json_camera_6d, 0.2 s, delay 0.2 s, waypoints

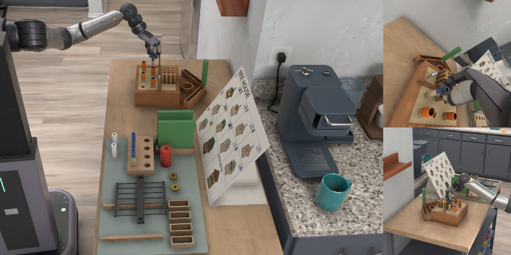R -162 -300 1766, -5 79 61, 93 25 -25, 4, tips 13 31 104, 20 48 105, 6 48 105, -8 36 47. Base. Camera 1897, 6 -76 -65
{"arm": {"position": [-0.162, -0.300, 1.766], "rotation": [0.356, -0.555, 0.752, 0.933, 0.255, -0.254], "gripper": 0.004, "thumb": [0.013, 0.031, 0.104], "index": [0.020, 0.048, 0.105], "middle": [0.006, 0.048, 0.105], "ring": [-0.008, 0.036, 0.047]}, "base": [0.000, 0.000, 0.000]}

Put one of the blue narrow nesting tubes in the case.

{"arm": {"position": [-0.165, -0.269, 1.793], "rotation": [0.356, -0.554, 0.752, 0.933, 0.254, -0.255], "gripper": 0.004, "thumb": [0.013, 0.030, 0.104], "index": [0.020, 0.049, 0.105], "middle": [0.006, 0.049, 0.105], "ring": [-0.008, 0.035, 0.047]}, "base": [0.000, -0.001, 0.000]}
